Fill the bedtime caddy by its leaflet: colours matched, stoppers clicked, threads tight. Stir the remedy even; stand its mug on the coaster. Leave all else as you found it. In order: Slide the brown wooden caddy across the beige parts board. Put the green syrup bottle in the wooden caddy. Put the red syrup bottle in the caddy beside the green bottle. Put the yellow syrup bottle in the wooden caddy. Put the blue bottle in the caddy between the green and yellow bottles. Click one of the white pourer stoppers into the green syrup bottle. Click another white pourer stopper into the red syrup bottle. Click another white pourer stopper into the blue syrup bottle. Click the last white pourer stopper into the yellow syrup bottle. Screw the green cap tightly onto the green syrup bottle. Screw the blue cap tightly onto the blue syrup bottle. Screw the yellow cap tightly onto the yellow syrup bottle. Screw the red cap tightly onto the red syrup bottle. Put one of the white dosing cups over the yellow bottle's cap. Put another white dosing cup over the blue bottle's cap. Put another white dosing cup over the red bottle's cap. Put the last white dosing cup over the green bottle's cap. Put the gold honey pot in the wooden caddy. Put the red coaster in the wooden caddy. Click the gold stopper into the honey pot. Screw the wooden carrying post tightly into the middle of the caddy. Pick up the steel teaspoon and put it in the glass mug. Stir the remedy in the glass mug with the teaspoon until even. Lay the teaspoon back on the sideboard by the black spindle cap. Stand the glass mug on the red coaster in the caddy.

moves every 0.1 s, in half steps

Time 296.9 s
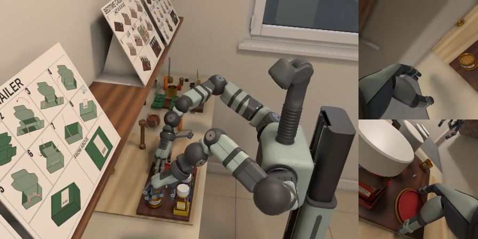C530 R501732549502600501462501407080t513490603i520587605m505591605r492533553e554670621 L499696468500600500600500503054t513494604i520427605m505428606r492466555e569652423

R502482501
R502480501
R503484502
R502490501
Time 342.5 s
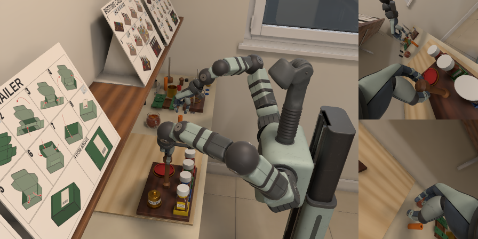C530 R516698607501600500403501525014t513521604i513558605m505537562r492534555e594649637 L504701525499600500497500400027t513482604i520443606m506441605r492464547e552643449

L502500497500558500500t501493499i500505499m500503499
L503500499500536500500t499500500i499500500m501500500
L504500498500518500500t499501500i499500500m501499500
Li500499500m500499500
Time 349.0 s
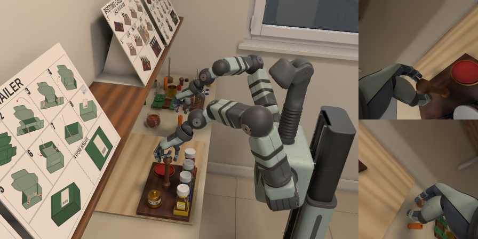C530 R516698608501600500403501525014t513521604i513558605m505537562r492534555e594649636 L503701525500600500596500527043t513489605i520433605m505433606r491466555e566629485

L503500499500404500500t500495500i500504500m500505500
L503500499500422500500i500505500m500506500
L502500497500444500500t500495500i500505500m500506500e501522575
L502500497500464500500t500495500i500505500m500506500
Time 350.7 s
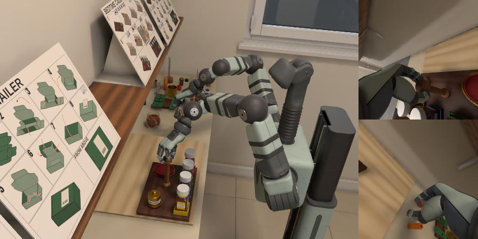C530 R516698608501600500403501525014t513521604i513558605m505537562r492534555e594649636 L503701525500600499582500558027t513482605i520442605m505442605r491466549e567631496

L501502498500584500500r500499498
L503502499502600501500t501483496m500508497
L503502499502606501500t501481495m500509497r500499499e476506365
L503500499500606500500i500507498r500499499
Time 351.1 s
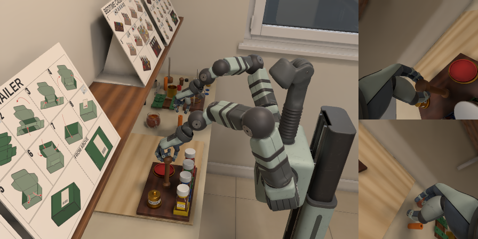C530 R516698607501600500403501525014t513521604i513558605m505537562r492534555e594649636 L503701525499600499599501487027t513482604i520442605m506442605r491464548e566628472

L503500499500606500500
L504500500500608500500t500482495i499508498
L503500499500608500500e463552417
L503500499500608500500
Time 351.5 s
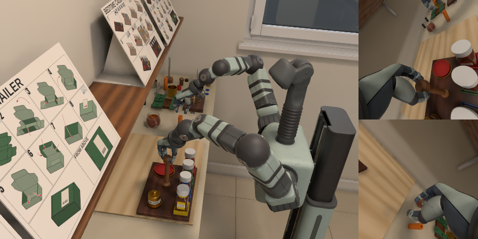C530 R516698607501600500403501525014t513521604i513558605m505537562r492534555e594649637 L503701525499600499560500420027t512482604i520443605m506442605r491464547e559637450

L503500499502608501500
L503500499502606501500
L503500499499594502500
L503500499499580502500t501483496i499507498m499509497
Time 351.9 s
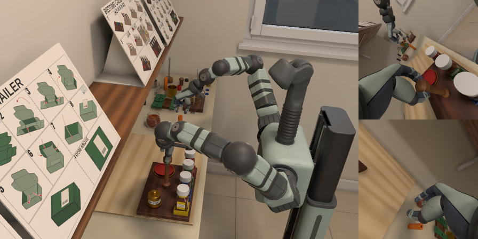C530 R516698607501600500403501525014t513521604i513558605m505537562r492534555e594649637 L504701525499600500489500401027t512482604i520443605m506442605r491464547e551643449

L504500498500558500500t500492499i500503499m500504499
L501500498500536500500t499500500i500499500m501500500
L501500498500518500500t500501500m501499500
Li500499500m500499500
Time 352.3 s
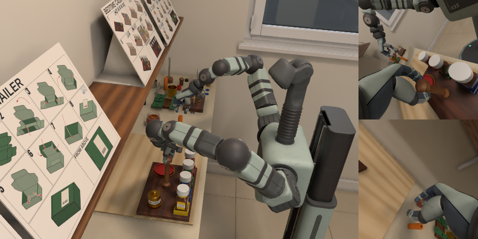C530 R516698608501600500403501525014t513521604i513558605m505537562r492534555e594649637 L504701525499600500466500406030t512484605i520441605m506440606r491464547e548644454

L503500499500492500500t500501500i500499500m500499500
L501498498500478500500t500501500i500498500m500498500
L501496498500458500500t500505500i500494500m500494500r500501501
L501496498501438498500t500506500i500493500m500493500r500501504
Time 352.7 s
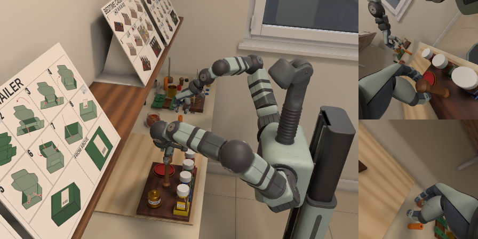C530 R516698607501600500403501525014t513521604i513558605m505537562r492534555e594649637 L503701525499600500488500401038t512487605i520437605m506436606r491465548e550643452

L503496499501418498500t500503500r500501504
L503498499500402500500m499498499r500501505
L502498501500394500500r500501504
L500498500500392500500r500501504
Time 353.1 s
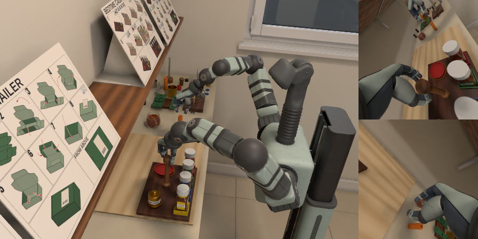C530 R516698607501600500403501525014t513521604i513558605m505537562r492534555e594649637 L503701525500600500558500419043t512489605i520433605m505433605r491466553e558639448

L500498500500390500500
L500500500500392500500
L500500500500390500500
L501498498500390500500
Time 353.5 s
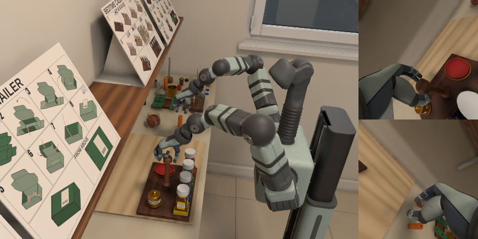C530 R516698607501600500403501525014t513521604i513558605m505537562r492534555e594649636 L503701525500600500599500487043t512489605i520433605m505433605r491466555e565630465

L501498498500392500500
L501500498500394500500t500499500i500501500e498508627
L501502498500406500500t500496500i500504500m500504500
L503502499500420500500t500495500i500505500
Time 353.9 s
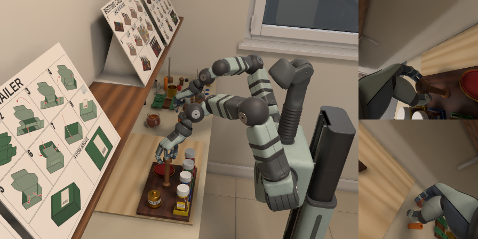C530 R516698608501600500403501525014t513521604i513558605m505537562r492534555e594649636 L503701525500600500582500557039t512487605i520436605m505435605r491466555e566630491

L502500497500444500500t500495500i500505500m500504500
L504500498500466500500t500495500i500505500m500504500
L502498497500482500500t500496500i500504500m500504500
Lt500501500i500504500m500504500
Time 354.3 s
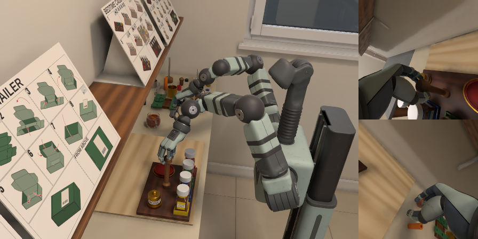C530 R516698608501600500403501525014t513521604i513558605m505537562r492534555e594649636 L503701525500600500566500575030t512483605i520441605m505440605r491466555e565633501

Li499500500m500504500
Li500499500m500504500
Lt501493499i500502500m500501500
Lt501487498i500506499m500503499r500500498
Lt501489498i499505499
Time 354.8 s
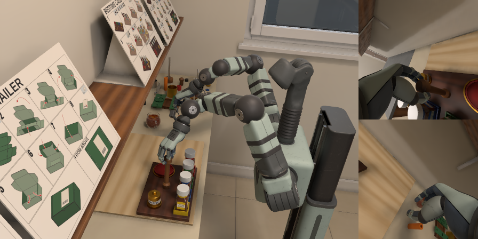C530 R516698608501600500403501525014t513521604i513558605m505537562r492534555e594649636 L503701525500600500566500575029t512483605i520442605m505441605r491466555e565634501

Lr500500497
Lt501489498i499505499m500505498
L501500498500508500500t501488498i499506499r500500498
L501500498500522500500r500500498
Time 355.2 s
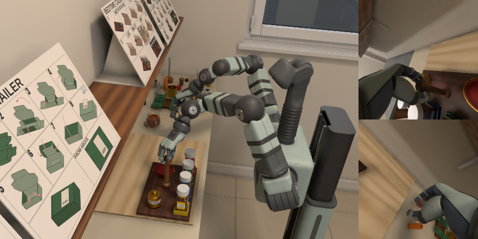C530 R516698608501600500403501525014t513521604i513558605m505537562r492534555e594649636 L503701525500600499570501572028t513482605i520442605m505442605r491466552e565633500

L501500498500542500500r500500498
L501502498500564500500r500500498
L501502498501584498500
L501502498501598498500t500487497m500505498r500499498
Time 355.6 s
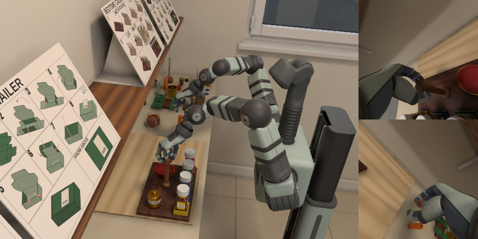C530 R516698608501600500403501525014t513521604i513558605m505537562r492534555e594649636 L503701525500600499596500527028t513482605i519442605m505442605r491466549e566629486

L503502499502606501500t500485496i500507498m500506498
L503500499502608501500t500483496i500508498m500507498
L502500501502608501500i499508498r500499499
L502500501500608500500t501487497i499506498m500506498
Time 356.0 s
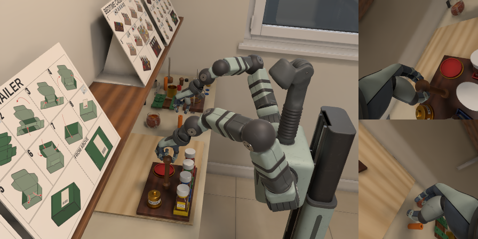C530 R516698607501600500403501525014t513521604i513558605m505537562r492534555e594649636 L503701525499600500586500449027t512482604i520443605m505442605r491465548e564631460

L503500499500608500500r500499499
L503500499500608500500t501488498i499505499m500505499r500499499
L503500499502608501500t501486497i499506499
L503500499502606501500t501484496i499507498m500506498
